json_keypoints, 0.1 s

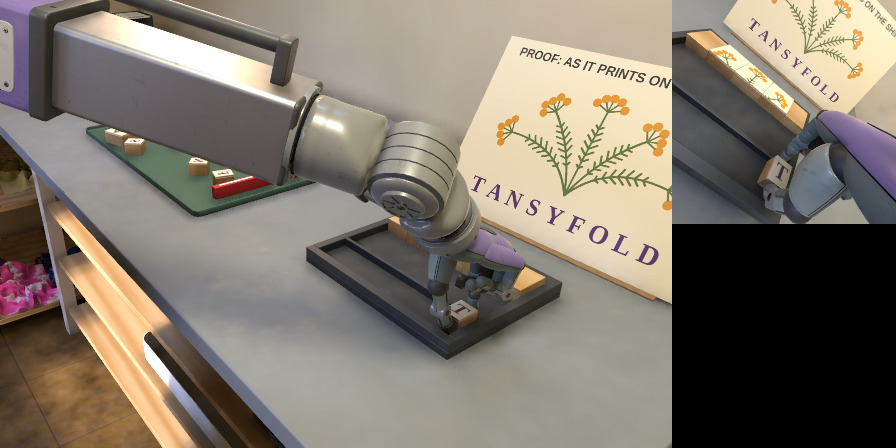R 573 -493 35, 0 1 -100, 100 2 1, 12, tips 16 24 122, 15 69 123, 7 33 70, -9 28 64, -18 31 56. Base. Camera 99 -868 443, 55 70 -46, 79 -61 2
{"arm": {"points": [572.6, -494.3, 155.2, 557.1, -492.8, 35.1, 589.2, -492.2, 35.3], "thumb": [15.6, 23.7, 122.0], "index": [15.4, 68.9, 122.8], "middle": [7.2, 32.8, 70.0], "ring": [-8.9, 28.4, 64.3], "little": [-18.3, 31.2, 56.3]}, "base": [0.0, 0.0, 0.000]}

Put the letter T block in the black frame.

{"arm": {"points": [572.7, -494.5, 155.2, 556.8, -493.1, 35.1, 589.9, -492.5, 35.3], "thumb": [15.6, 22.8, 121.0], "index": [15.4, 71.9, 122.8], "middle": [7.1, 32.8, 70.0], "ring": [-7.8, 28.3, 64.2], "little": [-17.4, 31.3, 56.8]}, "base": [0.0, -0.2, 0.000]}
